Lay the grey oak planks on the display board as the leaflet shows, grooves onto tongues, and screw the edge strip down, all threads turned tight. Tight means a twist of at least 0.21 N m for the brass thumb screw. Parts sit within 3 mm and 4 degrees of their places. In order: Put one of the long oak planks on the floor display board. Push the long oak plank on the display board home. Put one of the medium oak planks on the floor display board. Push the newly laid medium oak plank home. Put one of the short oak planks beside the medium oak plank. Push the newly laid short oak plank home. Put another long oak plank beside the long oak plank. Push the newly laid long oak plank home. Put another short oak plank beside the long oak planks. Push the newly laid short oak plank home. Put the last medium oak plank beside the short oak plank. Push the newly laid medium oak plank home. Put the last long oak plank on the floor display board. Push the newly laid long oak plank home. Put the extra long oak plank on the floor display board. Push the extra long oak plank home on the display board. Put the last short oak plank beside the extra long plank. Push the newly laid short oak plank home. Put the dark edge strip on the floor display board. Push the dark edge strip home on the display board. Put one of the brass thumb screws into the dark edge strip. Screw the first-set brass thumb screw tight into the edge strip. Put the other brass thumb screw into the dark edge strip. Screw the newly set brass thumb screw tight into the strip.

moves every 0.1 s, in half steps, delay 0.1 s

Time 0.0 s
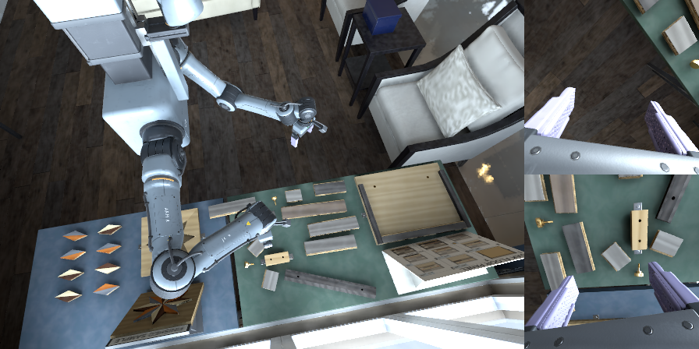C566 R488774308505600503529502404094e436671262 L530776419500600500432500427094e450741450

hold
E507500
E525500
E552500
E581499
E609499
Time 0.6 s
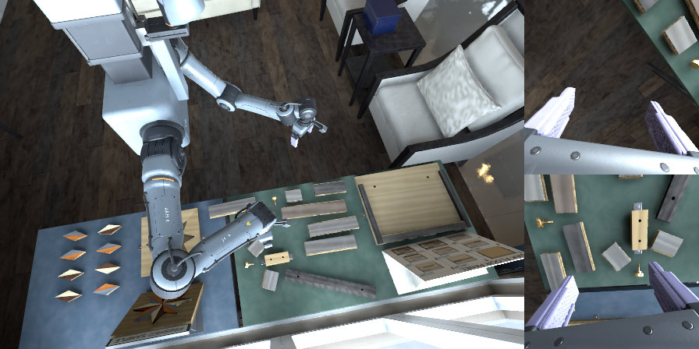C566 R488774308505600503528502404094e436671262 L530776419500600500432500427094e450741450

E632499
E649499
E659499
E661498
E656498
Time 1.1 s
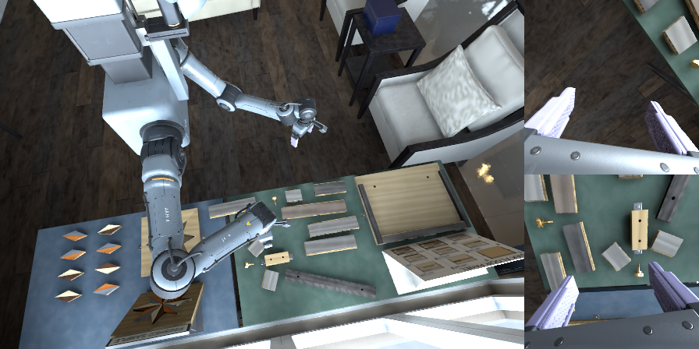C566 R488774308505600503528502404094e436671262 L530776419500600500432500427094e450741450

E644499
E626499
E601499
E571499
E540500
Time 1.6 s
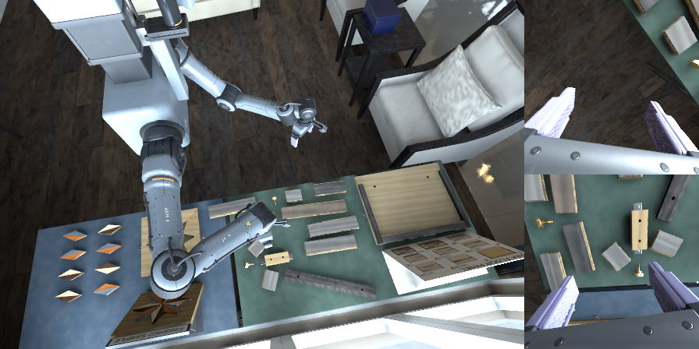C566 R488774308505600503528502404094e436671262 L530776419500600500432500427094e450741450

hold
hold
hold
hold
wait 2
R512472501504494498500 L525492515497492493485
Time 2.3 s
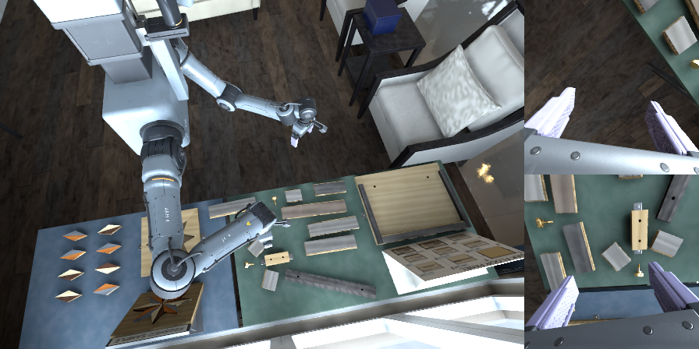C566 R488774308505600503528502404094e436671262 L530776419500600500432500427094e450741450

R524442500506488495500 L550482532492486484500
R532418498509484491500 L567474544490480478500
R526408499512482492500 L571474553491476476500
R519402498514482491500 L573472561490476474500
R513400499515482491500 L572470568490476474500
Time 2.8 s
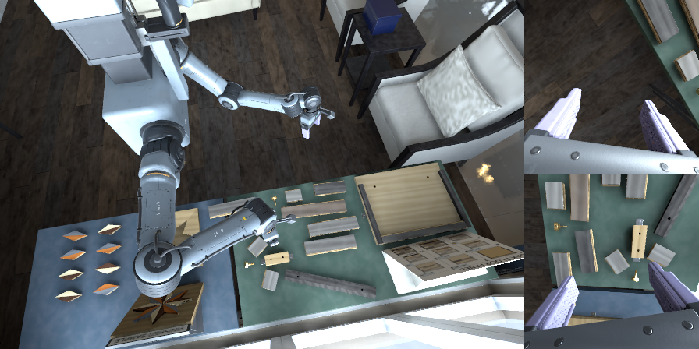C566 R494754308510599512541507409094e429651265 L546770430518598494446505416079e453738452

R504400498516482488500 L567468572493474475500
R496402500518482487500 L562468575493472475500
R486404502522484485500 L558468581494472474500
R478406506525484482500 L554470585495472476500
R475414507525484482500 L549470590495472476500
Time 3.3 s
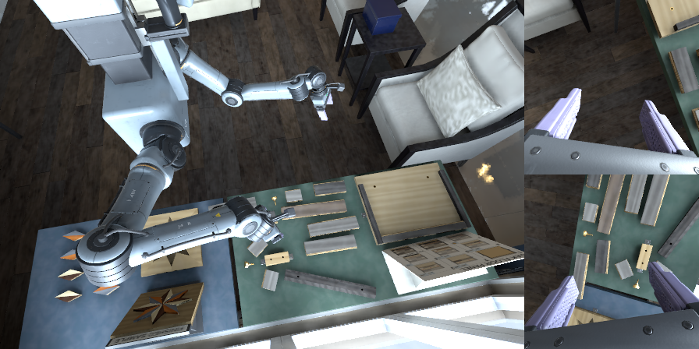C566 R493727308519593531557515419094e405637271 L563761451542590494471508405079e456736454

R474424510525484482500 L544470592496470478500
R476442509522486485500 L537470597496468478500e506498517
R481460507515490489500 L532474600497468479500e503500521
R489478505508494494500 L524478603499470478500
L520478603500468480500
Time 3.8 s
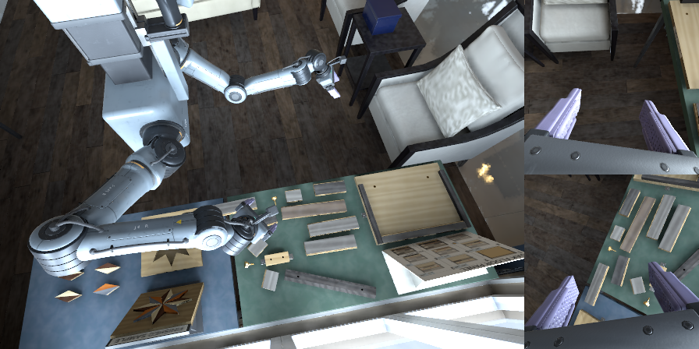C566 R487710310527582550569520430094e389639274 L574753478560580506501507400079e458734458

L512480605499468483500
L505482608499466483500
L496488608499466483500e496504524
L489492607499466485500e495506527
L482496608500466487500e497506526
